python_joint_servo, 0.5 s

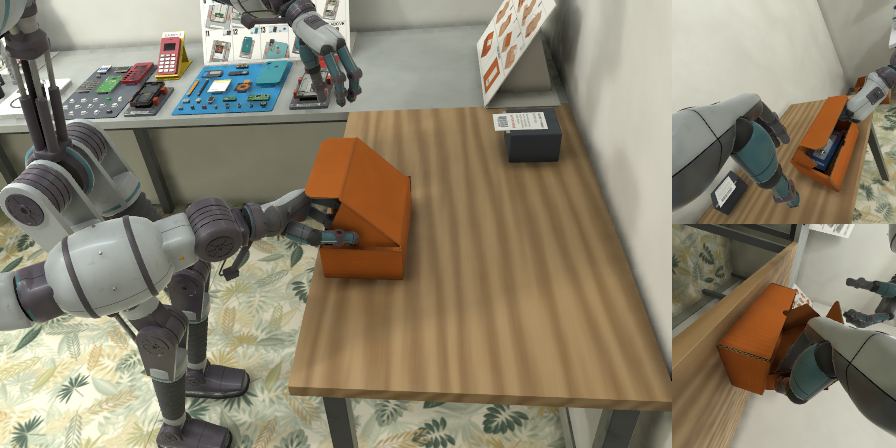R joints -2 34 -21 118 38 -14 -89, 557 -147 855, 95 -6 -31, 7 100 4, 0, tips 21 37 152, 29 53 152, 6 57 152. L joints 30 56 -39 134 41 -47 19, 514 99 997, 23 -24 -94, -69 65 -33, 72, tips 13 12 151, 29 -78 154, 6 -82 154. Torso joints 551. Base. Camera 718 -963 1531, -18 76 -62, 98 13 -11
right.servo_j([-0.034, 0.599, -0.366, 2.059, 0.659, -0.250, -1.560])
right.gripper.move(0.000)
right.move_thumb(0.021, 0.037, 0.152)
right.move_index(0.029, 0.053, 0.152)
right.move_middle(0.006, 0.057, 0.152)
left.servo_j([0.529, 0.971, -0.683, 2.336, 0.711, -0.824, 0.334])
left.gripper.move(0.072)
left.move_thumb(0.013, 0.012, 0.151)
left.move_index(0.029, -0.078, 0.154)
left.move_middle(0.006, -0.082, 0.154)
torso.move(0.551)
base.move(0.000, 0.000, 0.000)

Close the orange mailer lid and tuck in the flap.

right.servo_j([-0.032, 0.603, -0.369, 2.055, 0.664, -0.252, -1.559])
right.move_thumb(0.026, 0.067, 0.142)
right.move_index(0.028, 0.028, 0.136)
right.move_middle(0.006, 0.056, 0.151)
left.servo_j([0.690, 0.513, -0.829, 2.319, 0.264, -1.587, 0.758])
left.gripper.move(0.073)
left.move_middle(0.006, -0.083, 0.154)
